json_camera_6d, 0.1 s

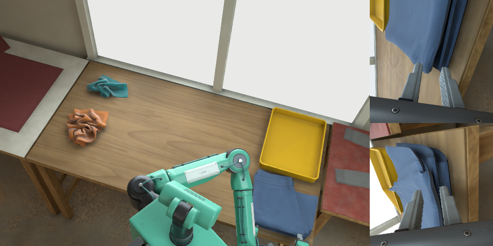R 501 516 1766, 23 -30 93, -19 92 34, 24. L 298 458 1795, 23 -31 92, -20 91 36, 25. Base. Camera 1780, 3 -59 -81
{"right": {"position": [0.501, 0.516, 1.766], "rotation": [0.955, 0.254, -0.154, -0.190, 0.920, 0.342], "gripper": 0.024}, "left": {"position": [0.298, 0.458, 1.795], "rotation": [0.953, 0.265, -0.149, -0.199, 0.913, 0.356], "gripper": 0.025}, "base": [0.000, 0.000, 0.000]}

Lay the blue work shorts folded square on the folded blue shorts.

{"right": {"position": [0.502, 0.508, 1.753], "rotation": [0.955, 0.257, -0.149, -0.212, 0.941, 0.264], "gripper": 0.024}, "left": {"position": [0.298, 0.451, 1.783], "rotation": [0.952, 0.268, -0.146, -0.221, 0.935, 0.278], "gripper": 0.025}, "base": [0.000, 0.000, -0.001]}
